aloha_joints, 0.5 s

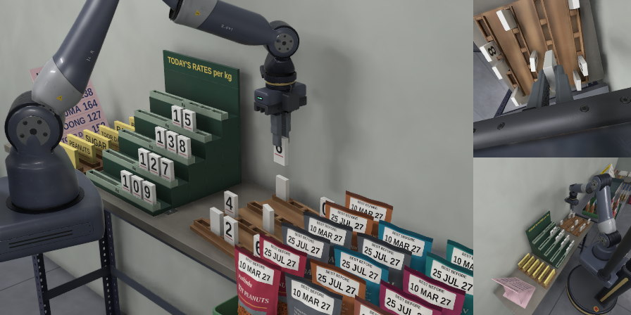R joints 16 41 71 0 68 -117, 558 -143 214, 1 0 -100, 98 19 1, 11. Torso joints 498. Base. Camera -165 -1448 762, 40 84 -37, 90 -43 -2
[0.279, 0.707, 1.243, -0.001, 1.181, -2.042, 0.10, 0.498, 0.000, 0.000, 0.000]

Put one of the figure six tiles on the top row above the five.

[0.038, 0.583, 1.324, 0.004, 1.228, -1.849, 0.00, 0.498, 0.000, 0.000, 0.000]
